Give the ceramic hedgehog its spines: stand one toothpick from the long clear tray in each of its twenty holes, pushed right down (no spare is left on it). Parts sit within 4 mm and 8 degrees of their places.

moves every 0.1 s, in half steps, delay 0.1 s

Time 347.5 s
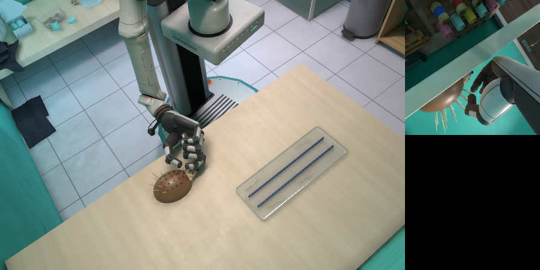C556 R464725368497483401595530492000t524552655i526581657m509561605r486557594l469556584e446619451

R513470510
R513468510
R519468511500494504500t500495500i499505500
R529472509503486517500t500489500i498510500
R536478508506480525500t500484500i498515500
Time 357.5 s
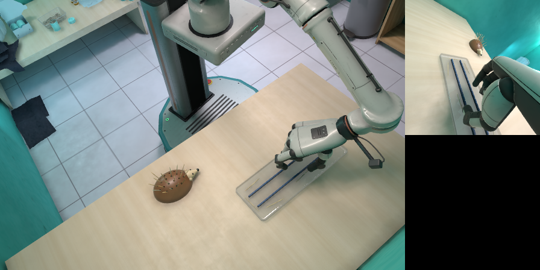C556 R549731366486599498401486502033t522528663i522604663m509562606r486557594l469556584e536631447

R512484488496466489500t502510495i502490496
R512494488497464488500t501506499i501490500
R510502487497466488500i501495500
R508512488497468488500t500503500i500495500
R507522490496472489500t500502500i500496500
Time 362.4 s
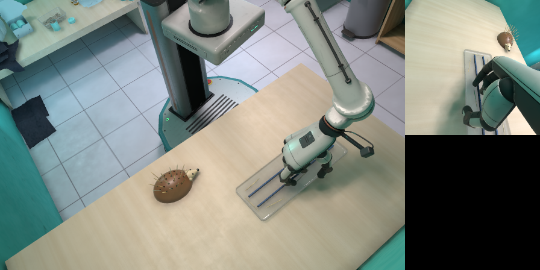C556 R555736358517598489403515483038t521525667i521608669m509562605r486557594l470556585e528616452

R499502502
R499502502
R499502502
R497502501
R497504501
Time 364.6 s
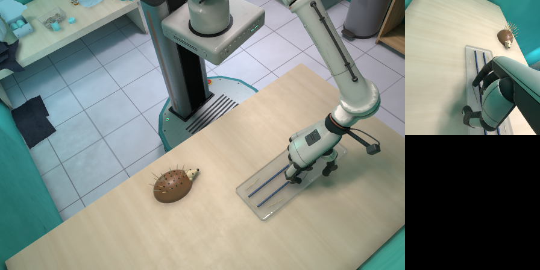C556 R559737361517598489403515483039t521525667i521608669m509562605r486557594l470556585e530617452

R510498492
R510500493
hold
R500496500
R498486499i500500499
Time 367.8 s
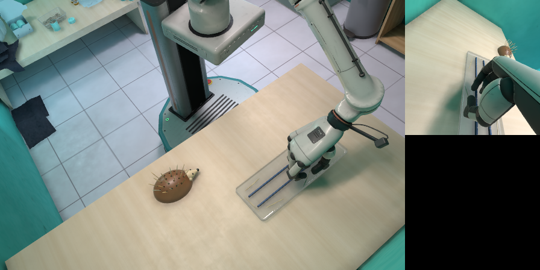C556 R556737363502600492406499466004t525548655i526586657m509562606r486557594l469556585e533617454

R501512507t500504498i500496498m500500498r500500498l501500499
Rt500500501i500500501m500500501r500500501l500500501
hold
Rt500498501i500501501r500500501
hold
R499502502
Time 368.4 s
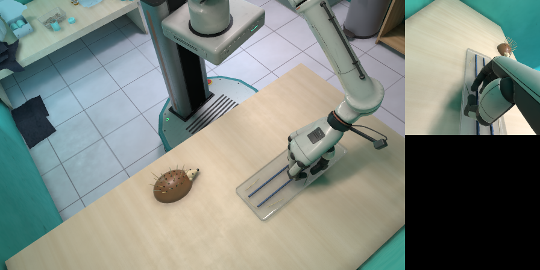C556 R557739364502600492405499468001t525550655i526584657m509561605r486557594l470556585e534618454

R499508502
R499510502
R500506500
R497502501
R497502501
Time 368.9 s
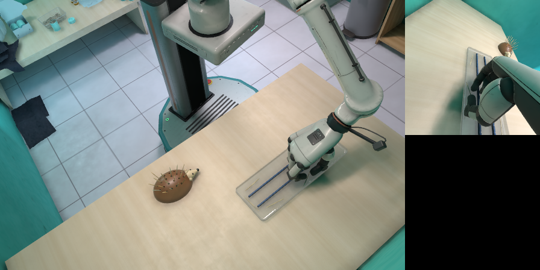C556 R557741364502600492405499468002t524550654i526584657m509561606r486557594l470556585e534619453

R499502502
R499504502
hold
R499498502
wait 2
Ri499500500
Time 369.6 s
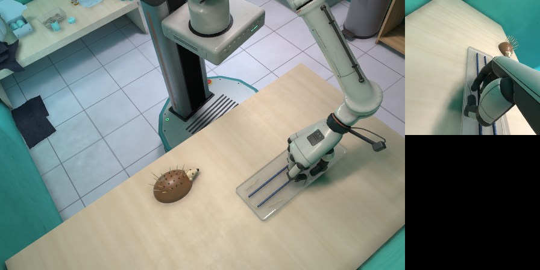C556 R557742364502600492405499468001t524550654i526584657m509561606r486557594l470556585e534620453

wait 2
R496500500
R492500498500502500500t500503500i500497500
R490500498500506500500t500505500i501495500
R491500496501506498500
Rt500504500i501495500
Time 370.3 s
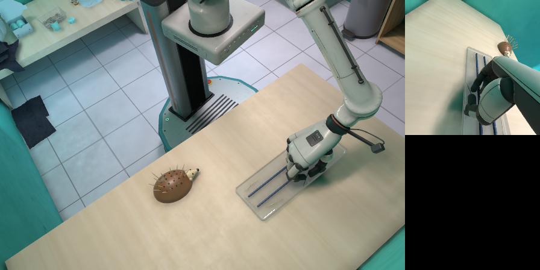C556 R556742364501600492404499470000t525553654i526580657m509561606r486557594l470556585e534620453

R497500501t500503500i500496500
Rt500503500i500496500
Rt500503500
Rt500504500i500501500
Rt500501499i500498499m500500499r500500499l501500499
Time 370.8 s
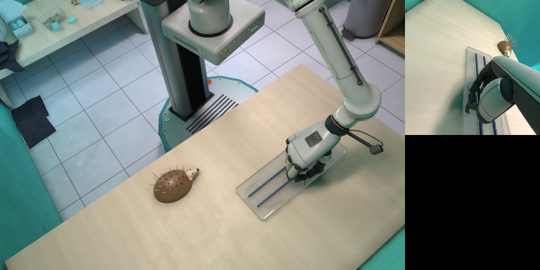C556 R555742363502600492404500471000t525556655i526576657m509561606r486557594l470556585e533620452

Rt500501498i500497498m500500495r500500496l501500496
hold
R499496502t500502499m500500495r500500496l501500496
R499494502t500503499i500497499m500500495r500500496l501501496
R500490500
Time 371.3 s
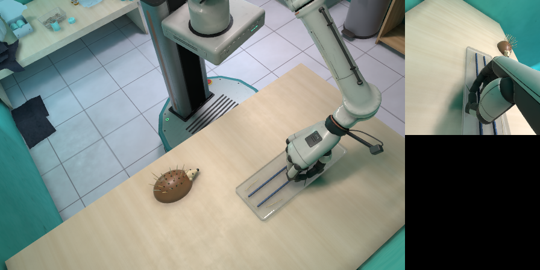C556 R555742363502600492404500471000t525556654i526576656m509562600r486557590l470556581e533620452

R500488500m500500496r500501496l500501497
Rm500500496r500501496l500501497
hold
Rm500501498r499502498l500501498
hold
R497498501
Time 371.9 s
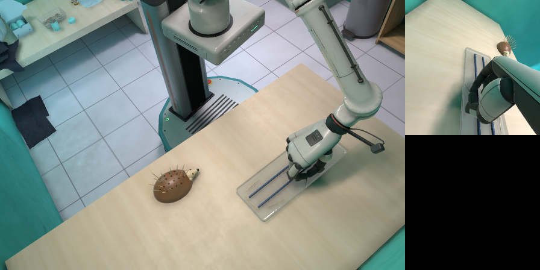C556 R555741363502600492404500471000t524556654i526575656m509562593r486558583l470558575e533619453

R497494501
R499492502
R499490502
R499490502r500501499
Ri500498499
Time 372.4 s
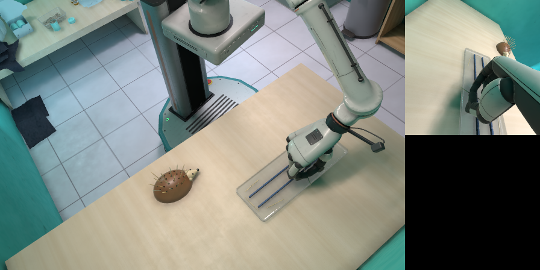C556 R555739363502600492404500471000t524557654i527575656m509563593r486559583l469558575e533619453

hold
hold
R500496500t501505498i501495498m500500501r500500501l501499501
R499494502m500500502r500499502l501499502
R499490502t501506497i501494497m500500503r500499503
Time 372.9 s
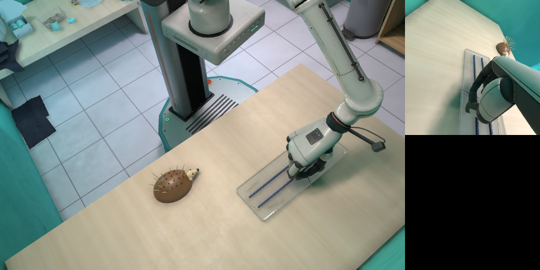C556 R555739363502600492404500471000t525558654i527574656m509563593r486560583l470558576e533618453

R497488501t501507497i501493497l500500502
R497486501
R499484502t501508496i501492496
Rt501509496
Ri502491495
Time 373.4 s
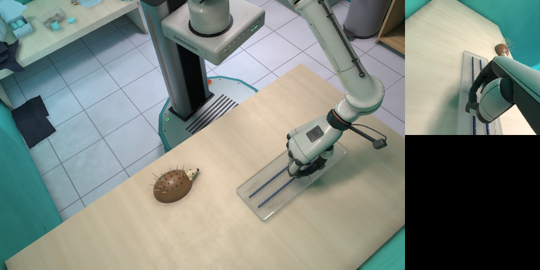C556 R555735363502600492404500471000t524558654i527574656m509563596r486559586l469557578e532617454

Rt501510495r500500499l501500499
Rt502511495i502490494
R497496503i502489494m500500499
R491488511499490497500t502512494
R486482522498476495500i502488493r500501499l500500499
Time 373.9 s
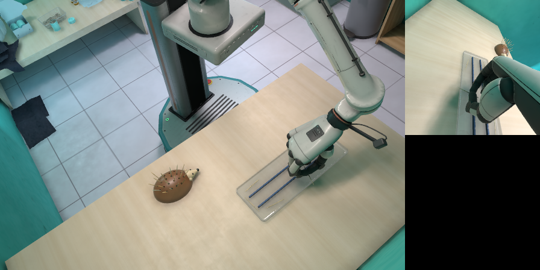C556 R555735364502600492405500470000t524558654i527574656m509563596r486559585l470557577e532616454

R480488530496470494500t502513493m500500499
R480504530498468495500t502514493i503487492r499501498
R483522527499472493500i503486492m500500499
R487530525499478493500t503515492m500500499l501501499
R491526516499486497500i503485491m500500498
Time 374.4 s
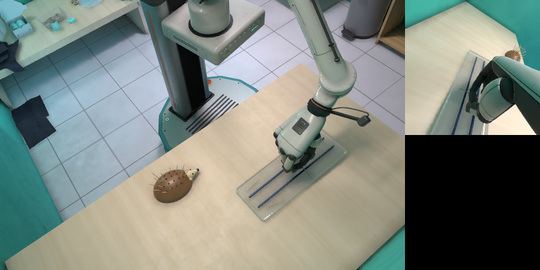C556 R551737371510599492416504446000t524558654i527574656m510563594r485560583l469557576e525604461

R496514505t503516491r500500499
R497508501t503517491i503484490l500500499
R497506501r500500499
Rt503518490i503483489m500501499r500501499
Ri503482489r500501499l501501499
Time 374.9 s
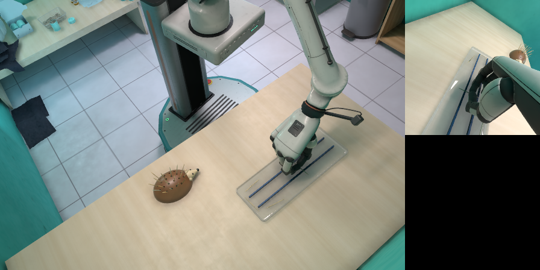C556 R550741372511599492419505442000t525558654i528574657m510563593r486560582l469558575e525604461

Rt503519489i503482488m500501498r500501499
Ri504481488r500500499
Rt504520488i504481487r500500498l500500499
Rt504520488
Rt503516491i503486491
R499500502t501505497i501495497r500500501
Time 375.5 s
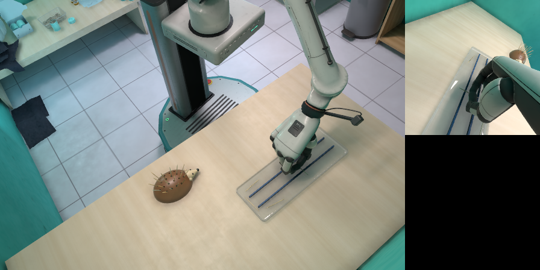C556 R550740372511599492418505442000t524559654i527573656m510564590r486560580l469559573e525604461

R499502502t500499500i500501500l501500501
Rt500498500
Rt500497500i500502500
Rt500497500i500503500
Rt500494500i499508500m500499502r500499502l500499502
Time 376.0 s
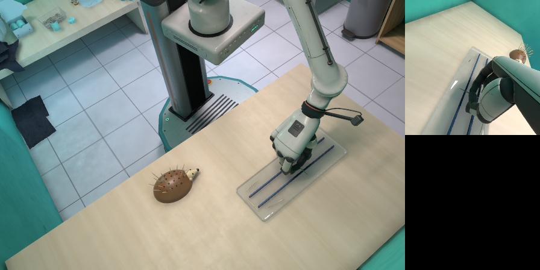C556 R550741372511599492418505442000t524557654i527574656m510564590r486560581l469559574e525604461

R499494502t500493500i498510500m500499507r500500504l501497504
R499488502m499498510r500500506l500499504
R499484502i499503501m499499510r500499505l502497505
R497480501t500503500i500497501m499500509r500497509l501499507
R495478502503494497500t501506499i501496499m500500504r500498506l501499505
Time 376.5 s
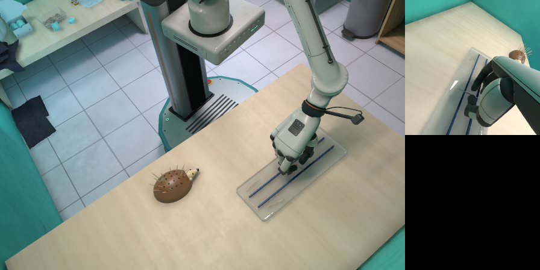C556 R550739372511599492418505442002t524549654i525585656m509561600r486560587l469556579e524603462

R489478504504488495500t500503500i500498500m500500503r500499505l500500504
R487488505504486495500t501504499i501495498m500501500r499500500l500500501
R489496506504486495500t501508496i501491496m500500496r500500496l500501497
R493498506t500500499i500498499m500500501r500500499l500501500
R497496503501498498500t499496502i499503502m500500502r500500501
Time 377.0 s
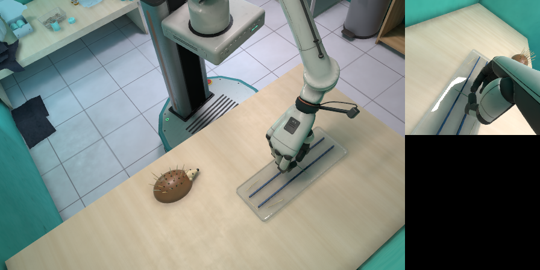C556 R548736373515599497425509435000t525556653i526578655m509562603r486557593l470555584e520599464

hold
Rt500497502
R499500502
R498506504498500499500l501499500
R500514504
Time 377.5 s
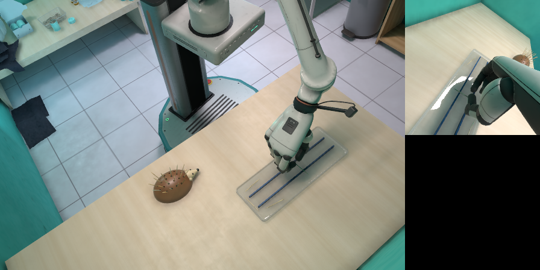C556 R548736373515599498425510434000t524553655i526581657m509562605r486557593l469556584e519598464

R500516504499500497500
R501516503497500497500
R499510502
R499506502i501500500m499500500
R499502502
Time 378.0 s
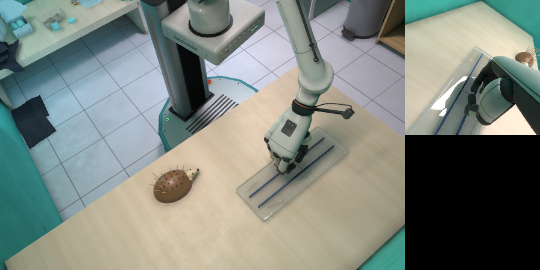C556 R548740373517598496426510434000t524552655i526581657m509562605r486557593l470555584e520600463

R499502502
R499502502i499500500
Rm501500500
hold
Rt500503500i500497500
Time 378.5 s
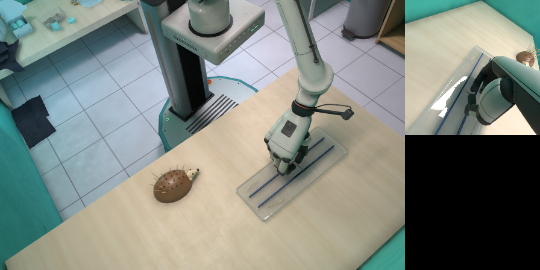C556 R549741373517598496426510434000t524552655i526581657m509562605r486557593l470555584e520600463

Rt500505500i501494500
Rt500505500
Rt500505500i501495500
Rt500501499i500497499
Rt501506497i501493496m500500497r500500498l500501498
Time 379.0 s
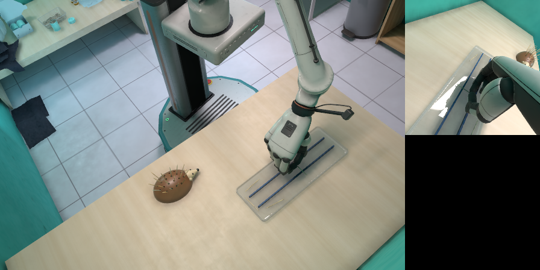C556 R549741373517598496426510434000t525557655i527575658m509562605r486557593l470555584e520600463

Rt500503498i500496498m500500496r500501496l500501497
Rt500503498i500497498
Rt500504498m500500498l501500498
Ri501496498m500500498r500500498
Rl501500498
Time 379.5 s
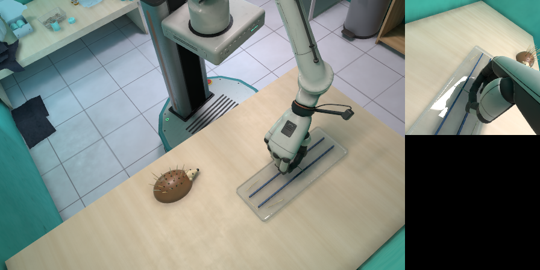C556 R549741373517598496426510434000t524558654i527574656m509562601r486558590l470556581e520600463

R499494502t501505497i501495497m499500498
R499490502t501506497i501494497
R501482498r500501499
R503478495t501507497m500500499
R507474490i501494497r500501499l500501499
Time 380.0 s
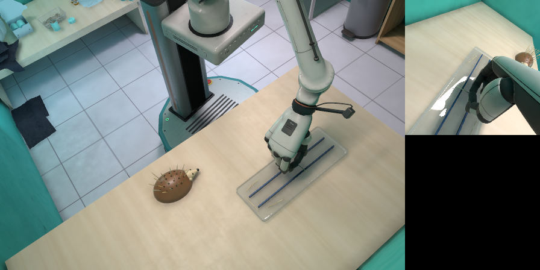C556 R549738373517598496426510434000t525558654i527573656m509562599r486558588l470556580e520599464

R508476488t501508496i501493496m500500499r500500499
R506484492m500500499
Rt501506497i501495497
Rt500504498i500497499
R499498502m500500501r500500501l501499501
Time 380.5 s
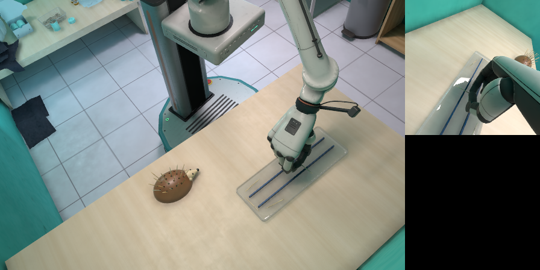C556 R550735371517598496426510434000t524558655i527573656m509562598r486558587l470557579e520599464

R499492502
R493468501503506499500
R485440500505512498500m500500502r500500501l500500501
R473428496510522498500
R462432496514530498500
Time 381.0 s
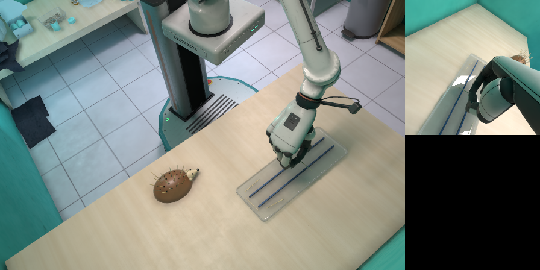C556 R548726371518598497422512439000t524558655i527573656m509562599r486558588l470556580e518596466

R458444496517534497500
R460454497520534496500
R460462497520534496500
R460466497520534496500
R458470496518532495500
